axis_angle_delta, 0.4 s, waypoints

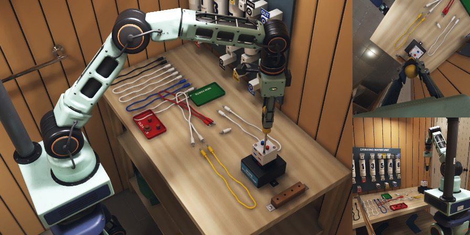R 574 -223 1153, 0 1 -100, 54 84 1, 28. Base. Camera -26 -881 2037, 30 65 -70, 86 -50 -9

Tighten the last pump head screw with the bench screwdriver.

position: 0.0 0.1 -0.4; rotation: 0.00 0.00 -1.00 27.3; gripper: 0.0
base: 0.0 0.0 0.0
